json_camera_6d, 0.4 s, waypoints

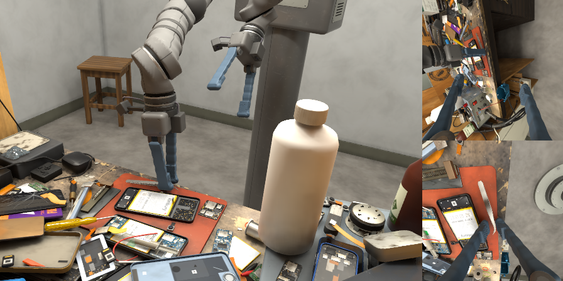R -93 86 752, 4 94 35, 24 -35 91, 15. L 45 -97 834, -31 92 -26, 54 39 75, 124. Camera 455, 6 -88 -47
{"right": {"position": [-0.093, 0.086, 0.752], "rotation": [-0.970, -0.047, 0.239, 0.240, -0.349, 0.906], "gripper": 0.015}, "left": {"position": [0.045, -0.097, 0.834], "rotation": [-0.785, -0.088, 0.614, 0.539, 0.392, 0.746], "gripper": 0.124}}

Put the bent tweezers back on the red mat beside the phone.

{"right": {"position": [-0.092, 0.055, 0.742], "rotation": [-0.970, -0.047, 0.239, 0.240, -0.349, 0.906], "gripper": 0.014}, "left": {"position": [0.045, -0.097, 0.834], "rotation": [-0.784, -0.087, 0.614, 0.540, 0.392, 0.745], "gripper": 0.124}}
